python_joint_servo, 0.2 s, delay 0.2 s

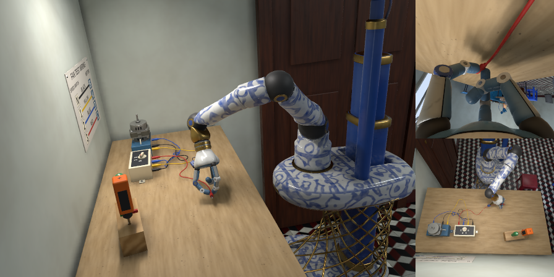R joints -47 47 -65 107 71 85 136, 489 136 40, -6 52 -85, -100 0 7, 11, tips 0 -19 139, -18 -10 95, 1 1 141. Torso joints 414. Base. Camera 607 1127 664, -11 -91 -39, -98 16 -10
arm.servo_j([-0.826, 0.820, -1.137, 1.864, 1.245, 1.479, 2.367])
arm.gripper.move(0.011)
arm.move_thumb(0.000, -0.019, 0.139)
arm.move_index(-0.018, -0.010, 0.095)
arm.move_middle(0.001, 0.001, 0.141)
torso.move(0.414)
base.move(0.000, 0.000, 0.000)

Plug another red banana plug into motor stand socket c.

arm.servo_j([-0.828, 0.798, -1.151, 1.853, 1.221, 1.495, 2.387])
arm.gripper.move(0.012)
arm.move_thumb(0.000, -0.010, 0.134)
arm.move_index(-0.018, -0.010, 0.096)
arm.move_middle(0.001, -0.012, 0.136)
